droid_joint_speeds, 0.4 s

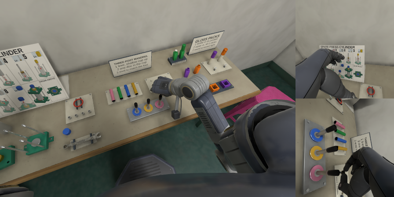R joints 84 23 -92 126 29 -79 -39, 415 -165 115, 34 -23 -91, 57 82 1, 0, tips 17 35 106, 19 56 108, 6 44 67, -10 41 59, -22 40 54. L joints 91 81 -32 133 80 -99 74, 364 323 407, 45 -25 -86, -76 -61 -22, 96, tips 15 12 123, 21 -106 124, 4 -106 125, -13 -107 122, -28 -104 102. Torso joints 590. Base. Head -14 59. Camera 96 -16 636, 50 -13 -86, -25 -97 0

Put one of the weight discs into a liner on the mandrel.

[0.03, 0.00, -0.04, 0.03, -0.02, 0.00, -0.01, 1.00, 0.000, 0.000, 0.000, 0.000, 0.000, 0.000, 0.000, 0.000, 0.000, 0.000, 0.000, 0.000, 0.000, 0.000, 0.000, 0.01, 0.00, 0.02, 0.00, 0.01, 0.00, 0.00, 0.00, 0.000, 0.000, 0.000, 0.000, 0.000, 0.000, 0.000, 0.000, 0.000, 0.000, 0.000, 0.000, 0.000, 0.000, 0.000, -0.002, 0.000, 0.000, 0.000, 0.00, 0.00]
